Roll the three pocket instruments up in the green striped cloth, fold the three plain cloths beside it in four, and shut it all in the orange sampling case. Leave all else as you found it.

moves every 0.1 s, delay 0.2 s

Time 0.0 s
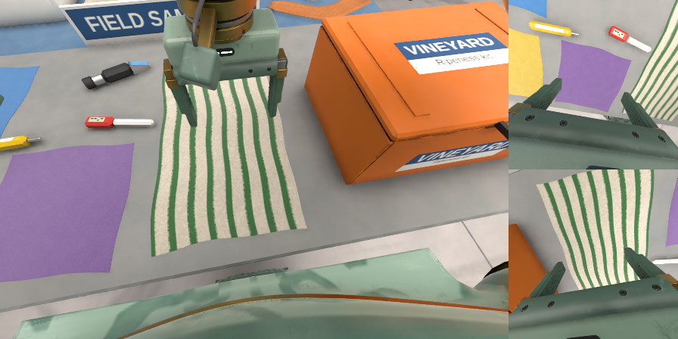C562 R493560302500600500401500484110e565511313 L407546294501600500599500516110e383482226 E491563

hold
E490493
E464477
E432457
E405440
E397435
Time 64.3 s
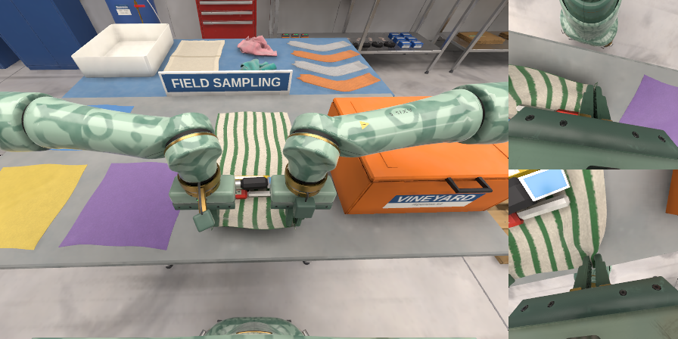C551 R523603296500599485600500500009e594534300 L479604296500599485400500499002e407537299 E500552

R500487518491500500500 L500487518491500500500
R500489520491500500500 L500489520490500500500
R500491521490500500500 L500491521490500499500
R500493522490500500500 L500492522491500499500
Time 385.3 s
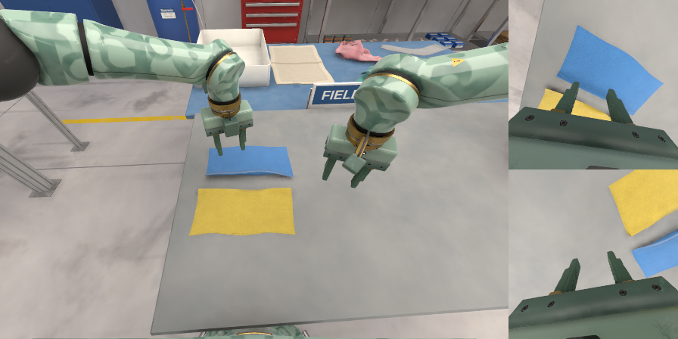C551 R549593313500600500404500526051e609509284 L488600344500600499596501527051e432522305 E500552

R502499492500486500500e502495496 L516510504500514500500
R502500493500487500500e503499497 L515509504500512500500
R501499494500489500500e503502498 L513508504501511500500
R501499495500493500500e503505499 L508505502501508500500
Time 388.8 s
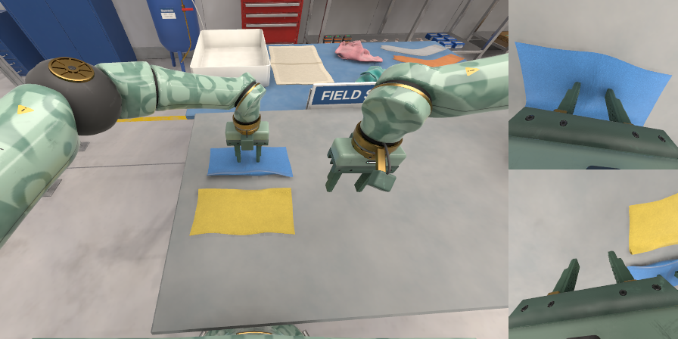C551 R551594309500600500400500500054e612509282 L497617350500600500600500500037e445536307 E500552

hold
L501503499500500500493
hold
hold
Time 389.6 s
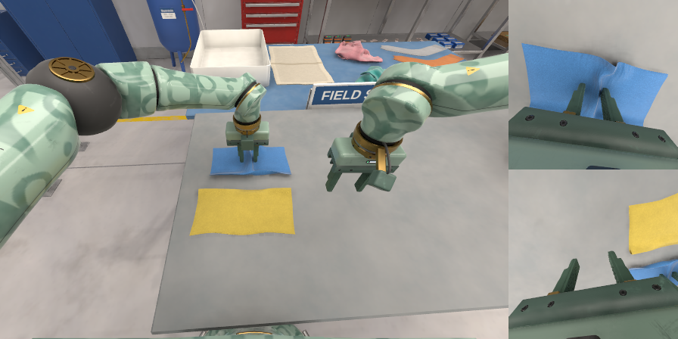C551 R551593310500600500400500500054e612509282 L497617350500600500600500500020e445536307 E500552

hold
L500503499499500500490
L500503499499500499490
hold
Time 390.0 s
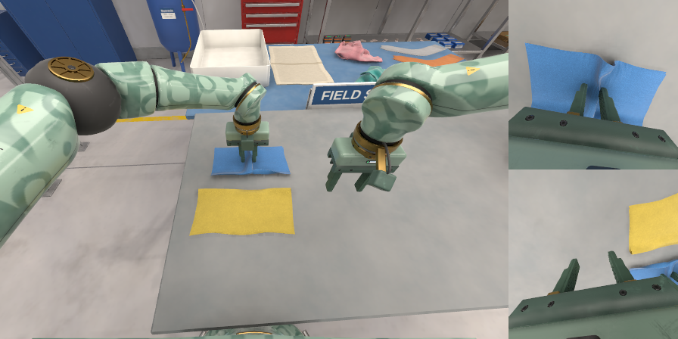C551 R551593310500600500400500500054e611509282 L497617350500600500600500500019e445536307 E500552

L500504499
L500504499500500500494
hold
L500503499
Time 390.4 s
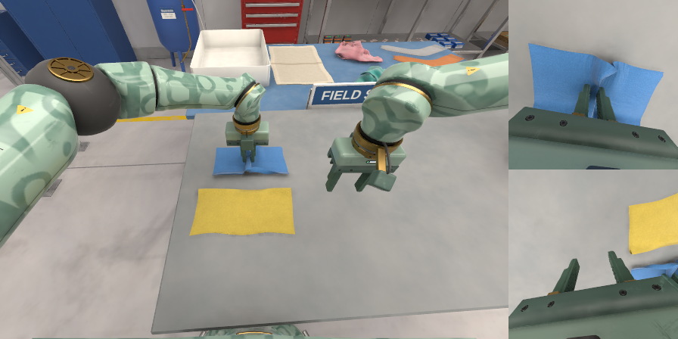C551 R551593310500600500400500500054e612509282 L497617350500600500600500500011e445536307 E500552

hold
L500504499499500500494
hold
L500503499500500500500
hold
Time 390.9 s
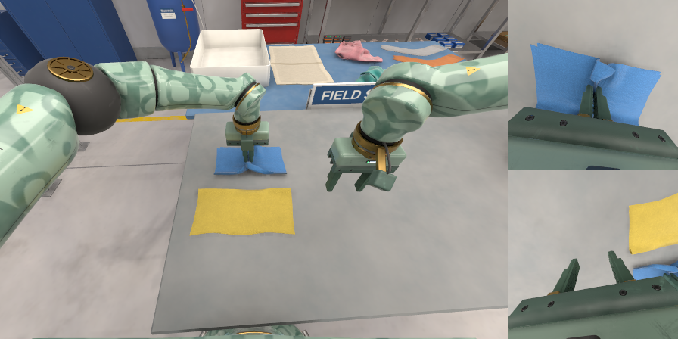C551 R551593310500600500400500500054e611509282 L497617350500600500600500500003e445536307 E500552

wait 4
L500500499
L500496499
L500492499
L500488499
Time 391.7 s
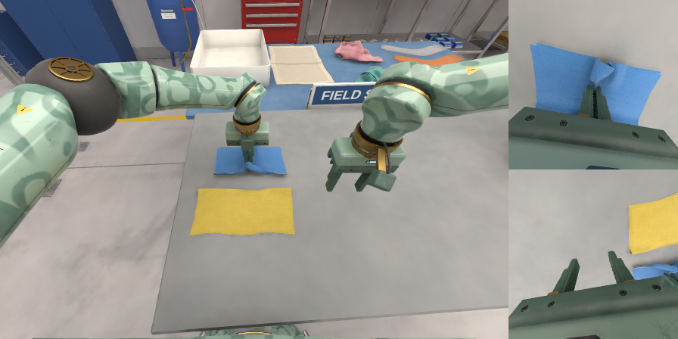C551 R551593309500600500400500500054e612509282 L497616350500600500600500500003e445535306 E500552

L500487499
L500486500
L500484499
L499482499
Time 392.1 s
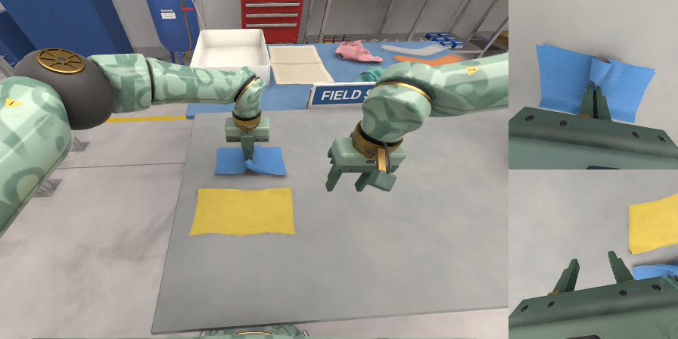C551 R551593309500600500400500500054e612509282 L497612350500600500600500500003e444533306 E500552

L499479499
L499477499
L500473498
L500470497
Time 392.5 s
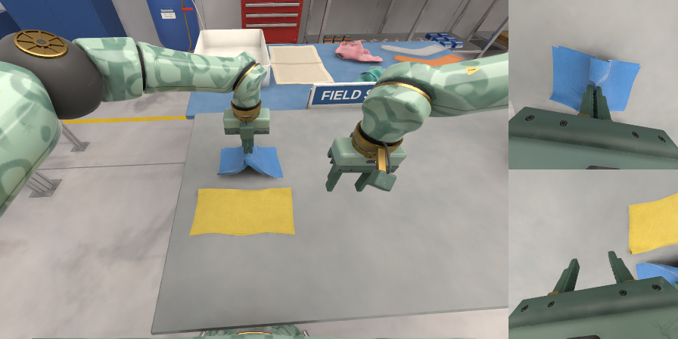C551 R551593309500600500400500500054e612509282 L497604350500600500600500500003e443526306 E500552

L499468496
L498469496
L498472496
L497475496
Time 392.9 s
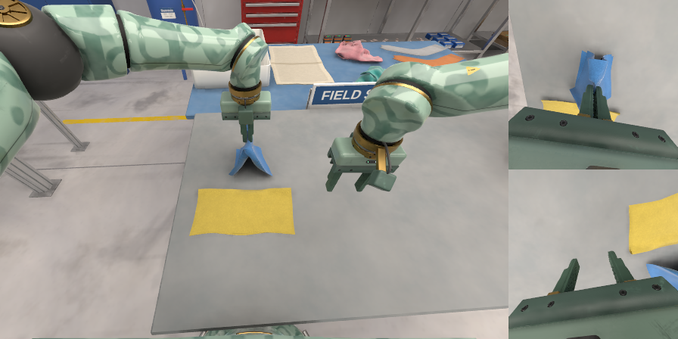C551 R551593309500600500400500500054e611509282 L497591349500600500600500500003e441518304 E500552

L494477494
L490478492
L487480491
L485482491
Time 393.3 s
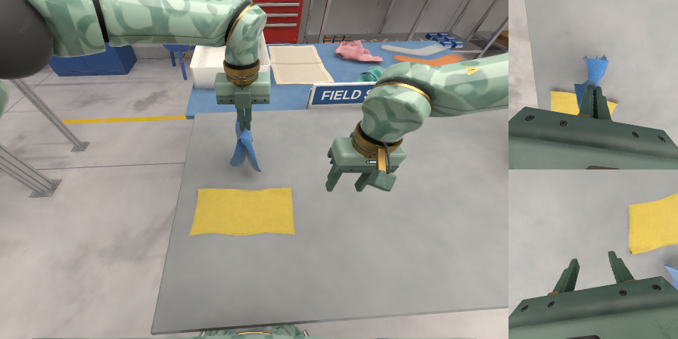C551 R551593309500600500400500500054e611509282 L495582347500600500600500500003e439514303 E500552

L486484492
L488486494
L493492496
hold
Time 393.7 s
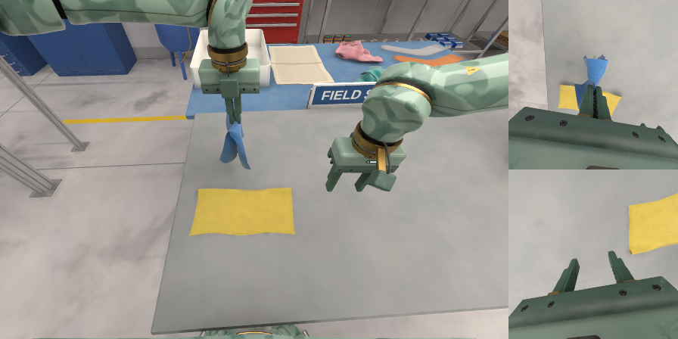C551 R551593309500600500400500500054e612509282 L490574344500600500600500500003e432508300 E500552

hold
hold
hold
hold
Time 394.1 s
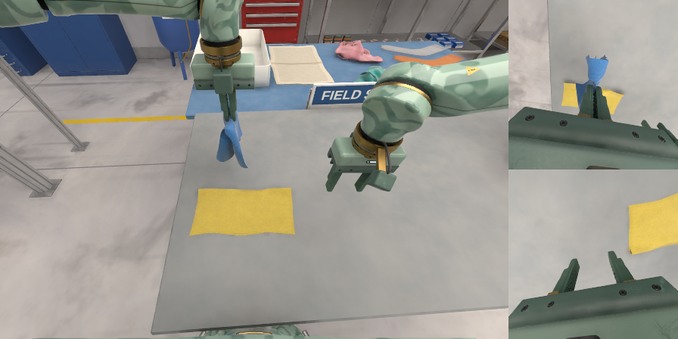C551 R551593309500600500400500500054e612509282 L488572343500600500600500500003e430507300 E500552

hold
hold
hold
hold
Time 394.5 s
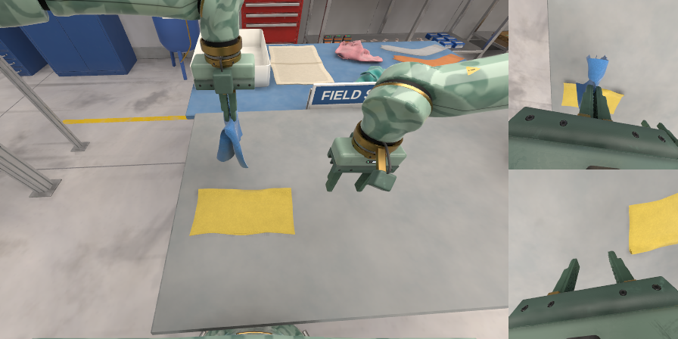C551 R551593309500600500400500500054e612509282 L488572343500600500600500500003e430507300 E500552

hold
hold
hold
hold
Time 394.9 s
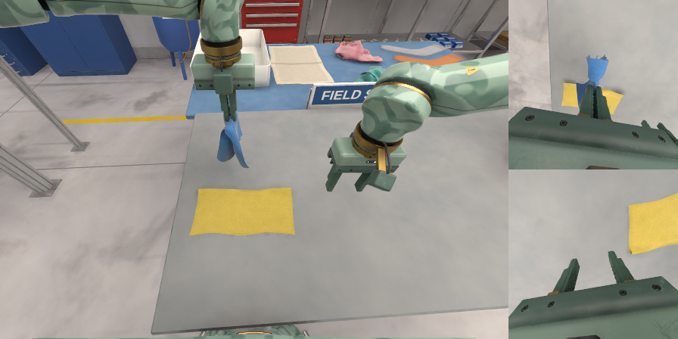C551 R551593309500600500400500500054e612509282 L488572343500600500600500500003e430507300 E500552

hold
hold
hold
hold
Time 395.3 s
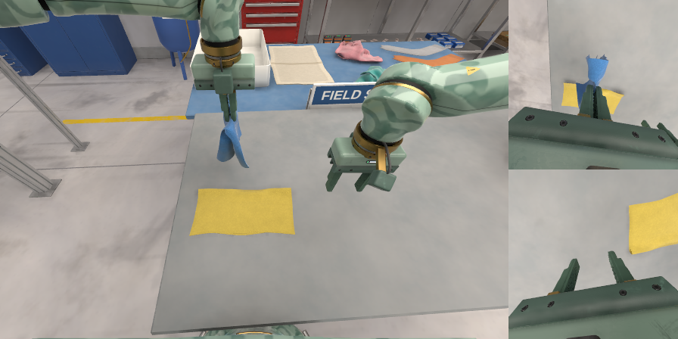C551 R551593309500600500400500500054e612509282 L488572343500600500600500500003e430507300 E500552

hold
hold
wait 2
R491500499 L491496497
R481500498 L481492494
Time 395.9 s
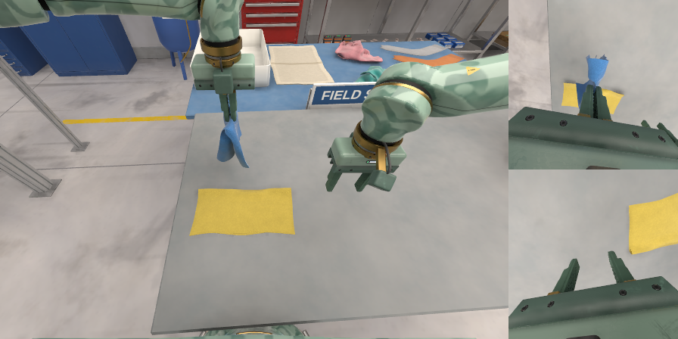C551 R551593309500600500400500500054e612509282 L488572343500600500600500500003e430507300 E500552

R473500497 L472488493
R470501497 L468487492
R468501497 L467486491
R467502496 L466486491
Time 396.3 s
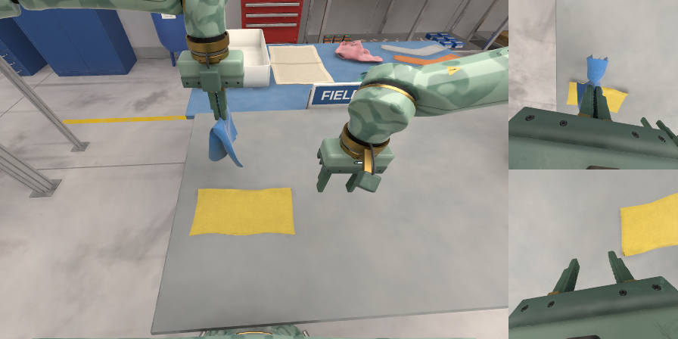C551 R543594309500600500400500500054e604509288 L479569341500600500600500500003e421504296 E500552

R466501497 L466486491
R466501497 L467486491
R468502498 L471486491
R471503498 L475487492
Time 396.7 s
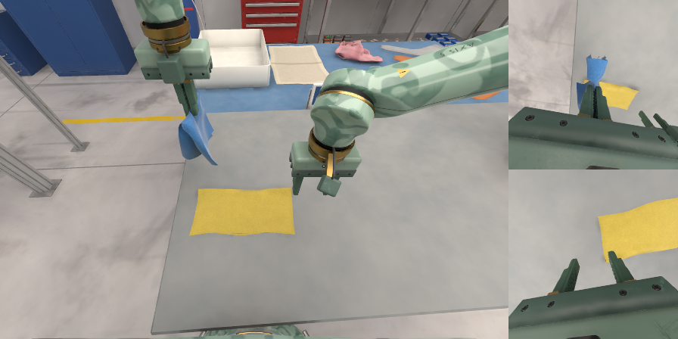C551 R529594308500600500400500500054e592509295 L465563337500600500600500500003e409500289 E500552

R473504498 L478489492
R473506499 L480489492
R473508499 L481489493
R473509499 L482489493
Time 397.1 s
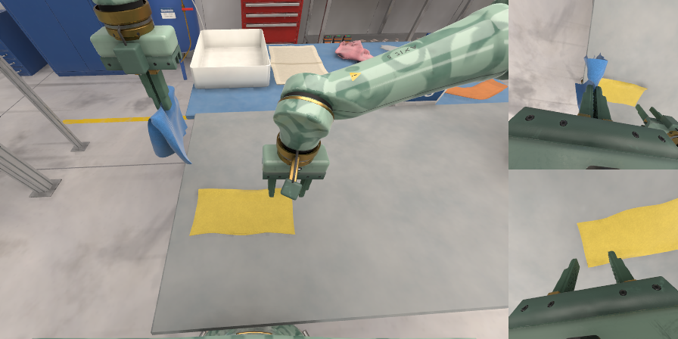C551 R516596307500600500400500500054e580512300 L455558334500600500600500500003e401499283 E500552

R474511499 L483490493
R475512499 L484490493
R476512499 L485490494
R478510499 L487491495
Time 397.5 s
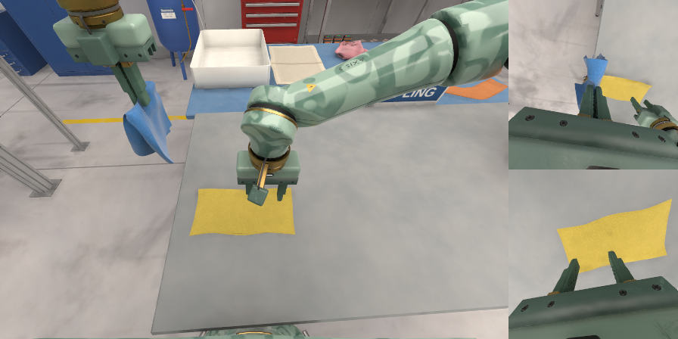C551 R505601307500600499400500500054e569516303 L447554331500600500600500500003e396498278 E500552

R481509499 L488493495
R485507499 L490494495
R491504499 L494496497
R497501500
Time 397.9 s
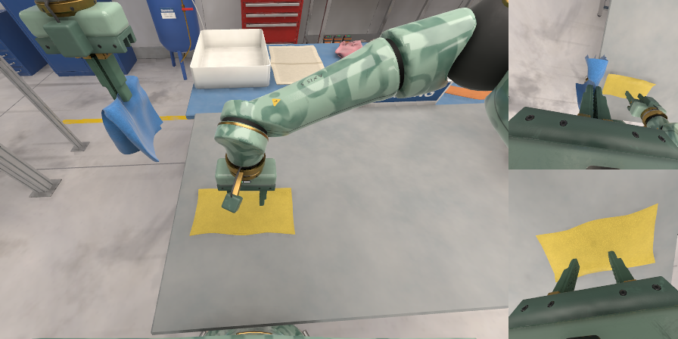C551 R496605307500600500400500500054e561519304 L441551329500600500600500500003e393497275 E500552

hold
L501499499
hold
hold
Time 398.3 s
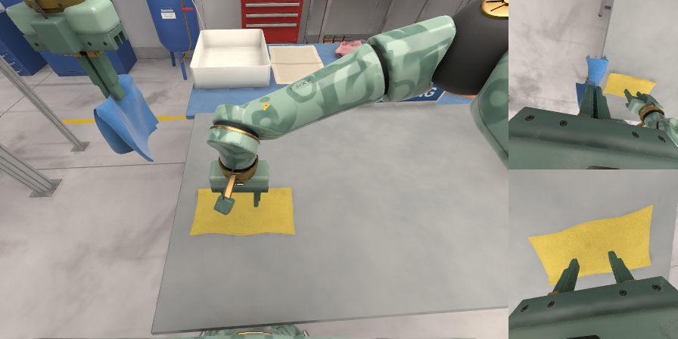C551 R494606307500600500400500500054e560520305 L440550329500600500600500500003e392497274 E500552

hold
hold
hold
hold
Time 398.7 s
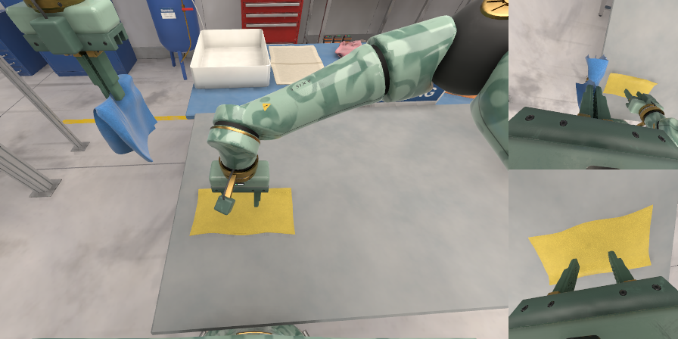C551 R494606307500600500400500499054e560520305 L440550329500600500600500500003e392497274 E500552

hold
hold
hold
hold
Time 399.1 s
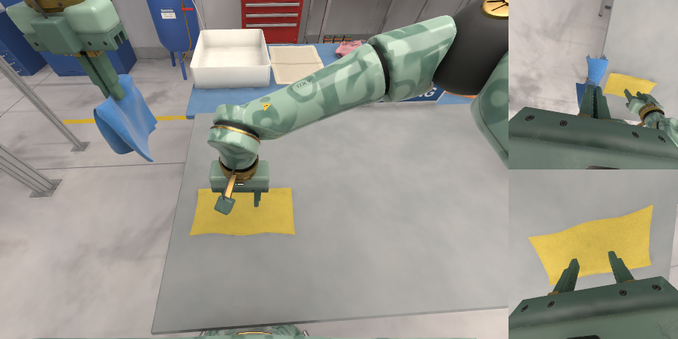C551 R494606307500600500400500499054e560520305 L440550329500600500600500500003e392497274 E500552

hold
hold
hold
hold
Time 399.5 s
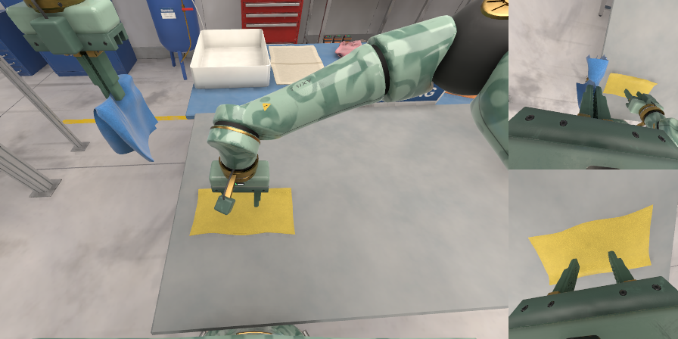C551 R494606307500600500400500499054e560520305 L440550329500600500600500500003e392497274 E500552

R500503499
R500507499
R501510499
R501511499
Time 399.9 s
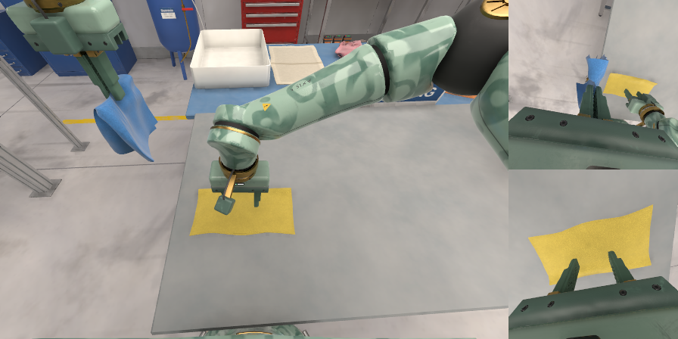C551 R494607307500600500400500499054e560521305 L440550329500600500600500500003e392497275 E500552

R502512499
R501511499
R501510499
R501508499
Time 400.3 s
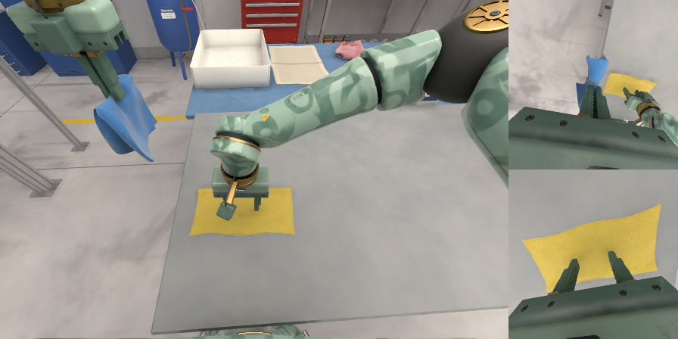C551 R495612306500600500400500499054e560524305 L441550329500600500600500500003e392497274 E500552

R501504499
hold
hold
R500500500
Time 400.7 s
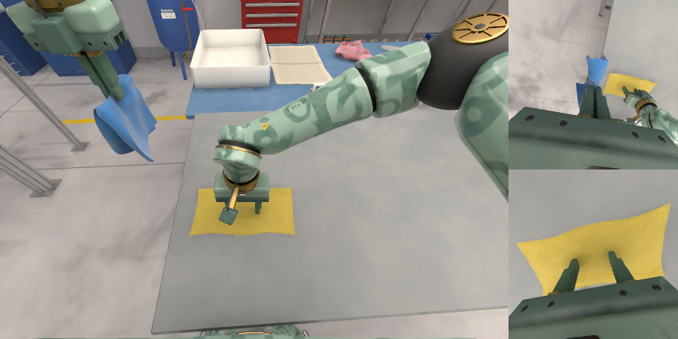C551 R495615306500600500400500500054e559525306 L440550329500600500600500500003e392497274 E500552

hold
R500501499
R500502499
R500503499
R500503500
R500503500
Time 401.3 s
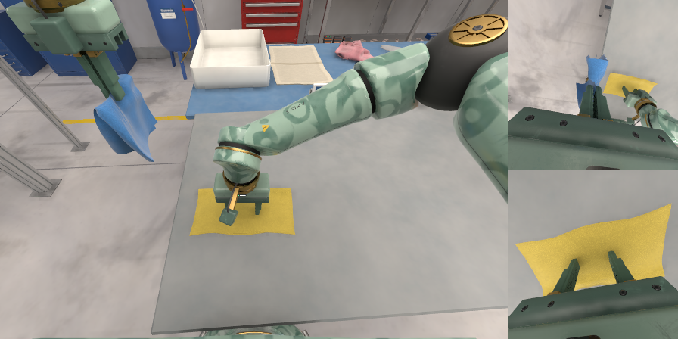C551 R495615306500600500400500499054e559526306 L440550329500600500600500500003e392497274 E500552

R500503500500500500492
hold
hold
hold
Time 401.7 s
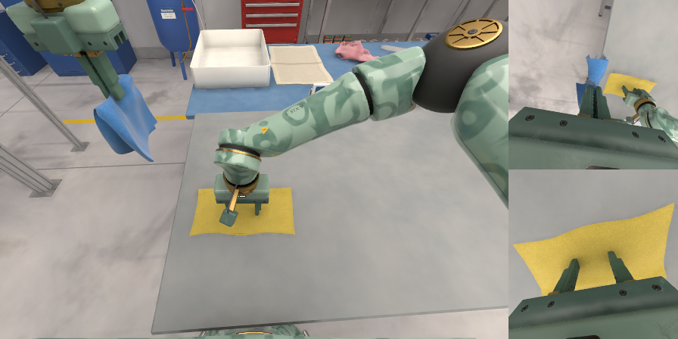C551 R495616306500600500400500500047e559526306 L440550329500600500600500500003e392497275 E500552

R500503499500500500490
R501503499500500500490
R501502499500500500492
hold
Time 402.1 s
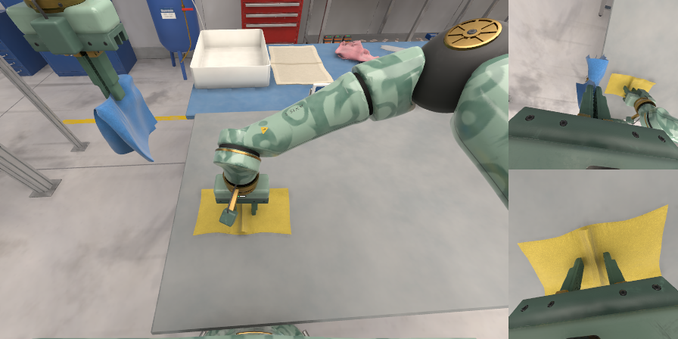C551 R495616306500600500400500500037e559526306 L440550329500600500600500500003e392497275 E500552

R500503500500500500492
hold
R500503500500500500492
hold
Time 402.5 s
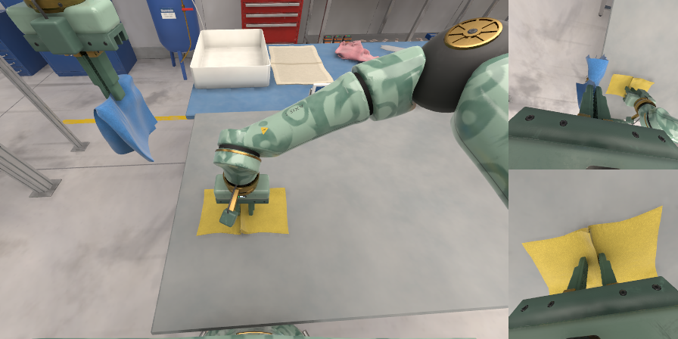C551 R495616306500600500400500500022e559526306 L440550329500600500600500500003e392497275 E500552

R500502499500500500493
hold
R500503500
hold
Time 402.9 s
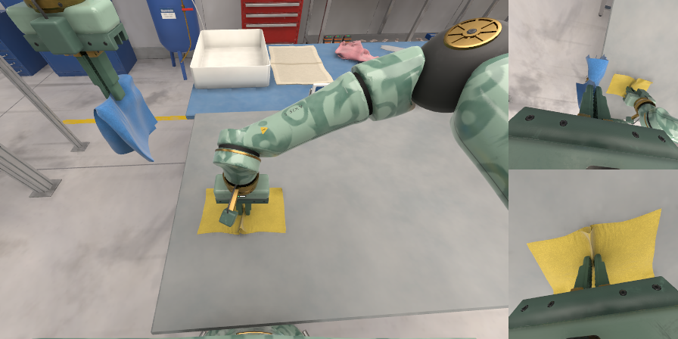C551 R495616306500600500400500500007e559526306 L440550329500600500600500500003e392497275 E500552

hold
hold
hold
hold
R500502499
hold
R500503500
hold
hold
hold
hold
hold
hold
hold
hold
hold
R500502499
hold
R500503500
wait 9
R500502499
hold
R500503500500500500495
hold
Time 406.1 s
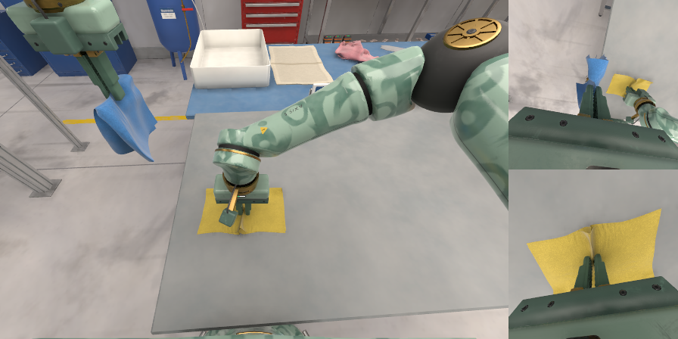C551 R495616306500600500400500500007e559526306 L440550329500600500600500500003e392497275 E500552

hold
hold
hold
hold
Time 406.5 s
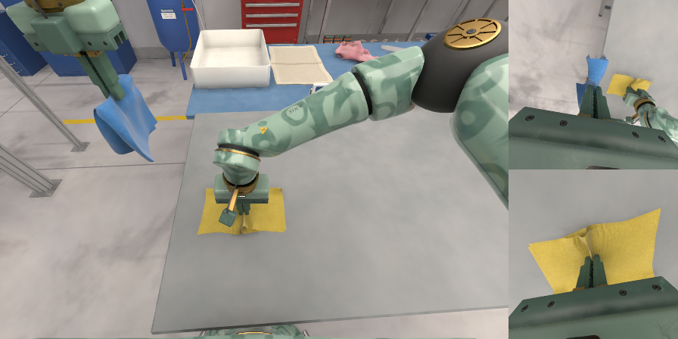C551 R495616306500600500400500500003e558526306 L440550329500600500600500500003e392497275 E500552

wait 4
R501499499
R501495499
R500490500
R500487500
R500485499
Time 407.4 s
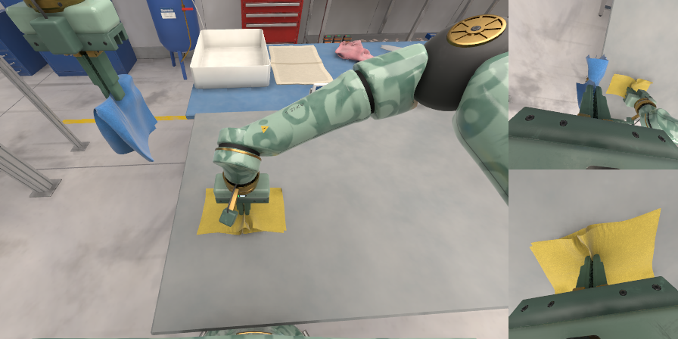C551 R495614306500600500400500500003e559525305 L440550329500600500600500500003e392497274 E500552

R500484499500500501500
R501482500
R501480500
R500477500
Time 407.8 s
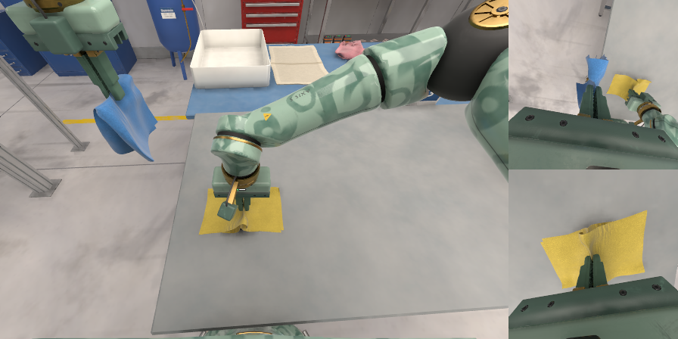C551 R495607306499600500400499500003e561520305 L440550329500600500600500500003e392497274 E500552

R500473500
R501469500
R501467500
R501467501
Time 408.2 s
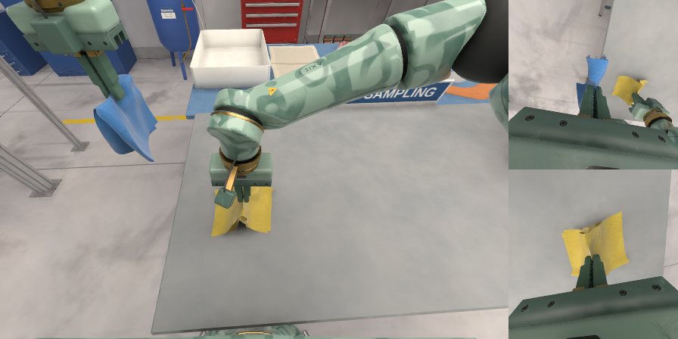C551 R496597306499600500400499500003e563514303 L441550329500600500600500500003e392497274 E500552

R501467502
R503468504500501500500
R506468507
R511467510500502500500
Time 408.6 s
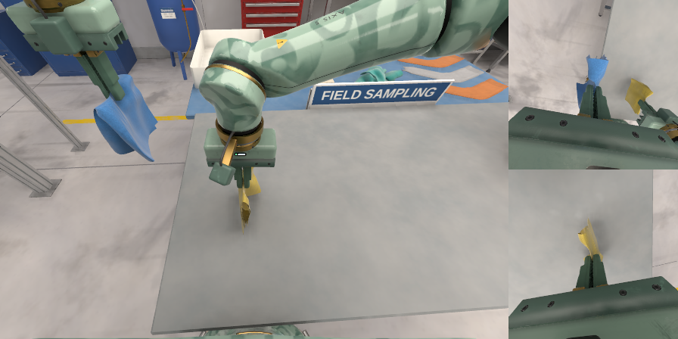C551 R496583307499600500400499500003e566506300 L441550329500600500600500500003e392497274 E500552

R515467513500503500500
R517468516500504499500
R519469517500504499500
R519472517500504500500
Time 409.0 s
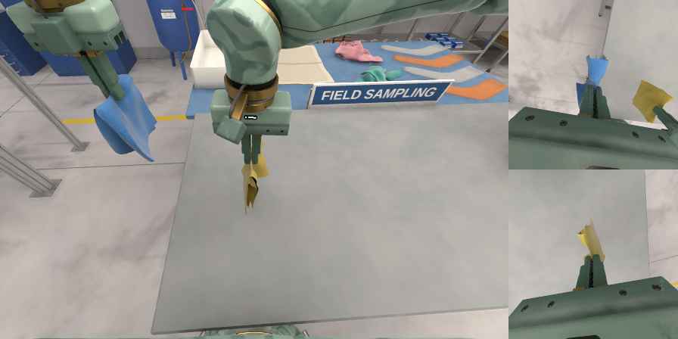C551 R502569313499600500400499504003e571499296 L440550329500600500600500500003e392497274 E500552

R519475515500504500500
R520479514500503499500
R521480513500503499500
R521483512500503500500
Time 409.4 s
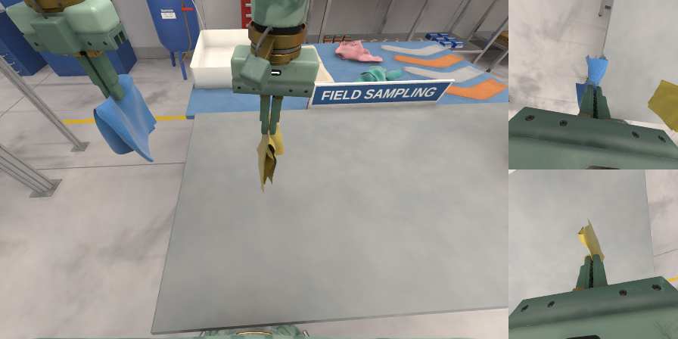C551 R509559319499600500400499509003e576496293 L440550329500600500600500500003e392497274 E500552

R523484512500504500500
R523485512500504500500
R522486511500503500500
R519488509500502499500
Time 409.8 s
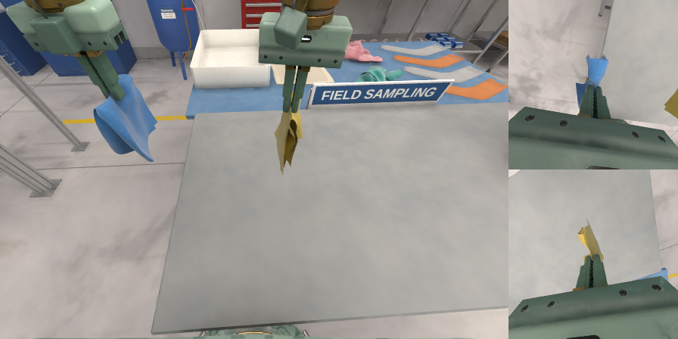C551 R519551326499600500401499514003e583493289 L440550329500600500600500500003e392497274 E500552

R516490508500502499500
R509494505
hold
hold
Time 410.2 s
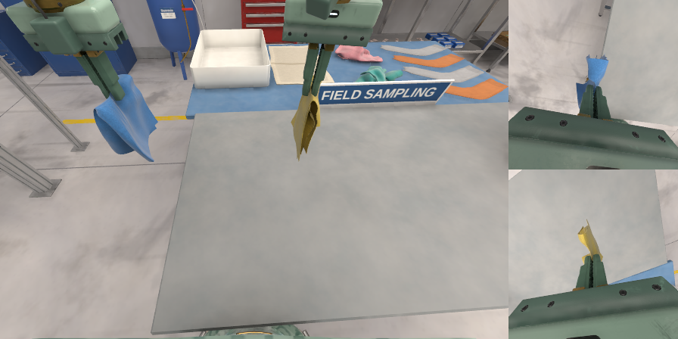C551 R526547329500600500401500517003e586492288 L440550329500600500600500500003e392497274 E500552

hold
hold
hold
hold
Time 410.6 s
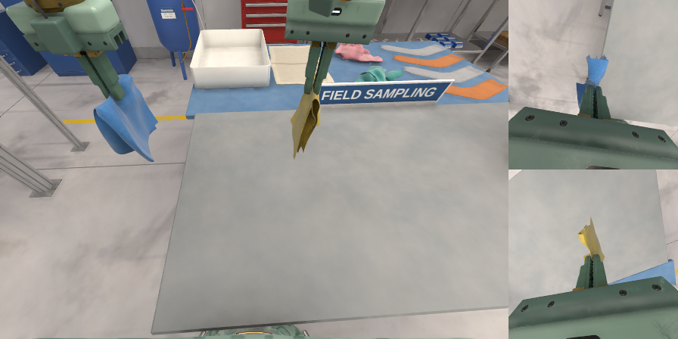C551 R526547329500600500401500517003e586492288 L440550329500600500600500500003e392497274 E500552

hold
hold
hold
hold
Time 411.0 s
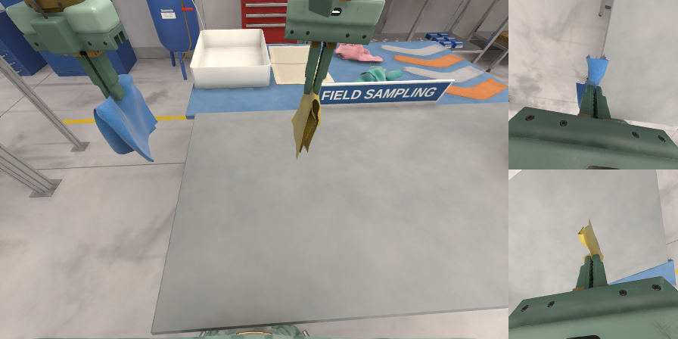C551 R526547329500600500401500517003e586492288 L440550329500600500600500500003e392497274 E500552

hold
hold
hold
B500499500
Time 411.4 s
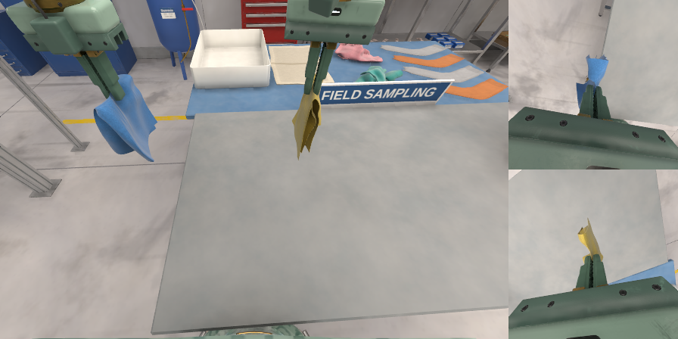C551 R526547329500600500401500517003e586492288 L440550329500600500600500500003e392497274 E500552

B500496500
B500492500
B500488500
B500484500
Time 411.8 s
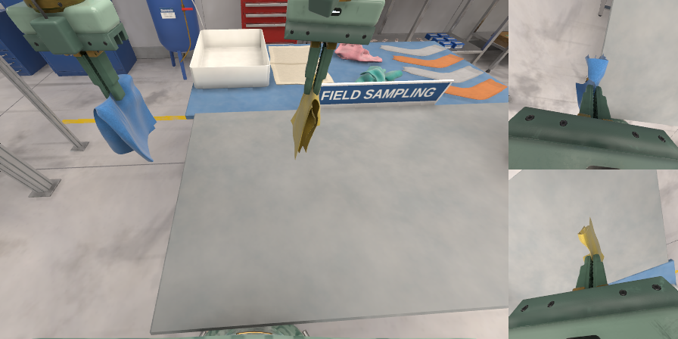C551 R526547329500600500401500517003e586492288 L441550329500600500600500500003e393497274 E500552

B500480500
B500477500
B500472500
B500468500
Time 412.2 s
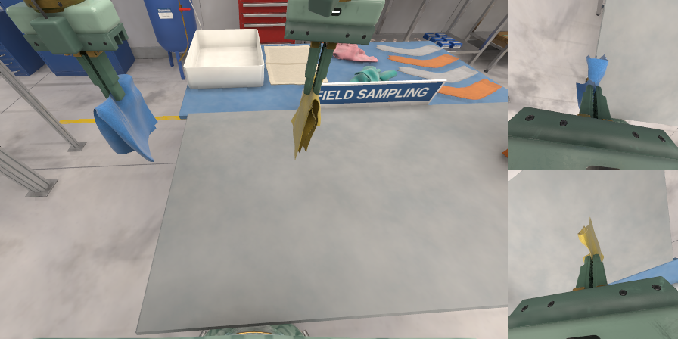C551 R526547329500600500401500517003e586492288 L441550329500600500600500500003e393497274 E500552

B500465500
B500462500
B500458500
B500455500
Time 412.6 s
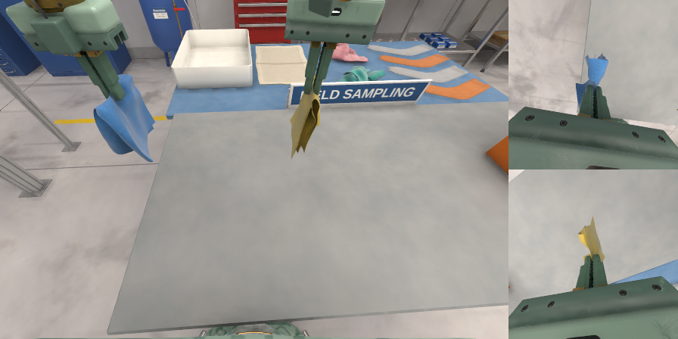C551 R526547329500600500401500517003e586492288 L441550329500600500600500500003e393497274 E500552

B500451500
B500449501
B500445501
B500444500
